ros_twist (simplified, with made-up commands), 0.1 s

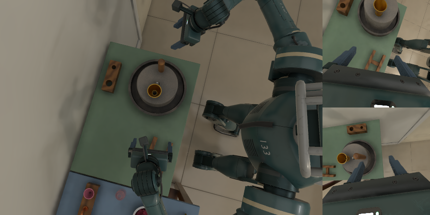R 449 -254 991, 46 6 -88, 13 -99 0, 70. L 432 133 947, 8 -50 -86, -99 -15 0, 110. Base. Camera 404 137 1796, 4 -16 -99, -97 -26 1

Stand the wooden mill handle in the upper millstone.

finished: true
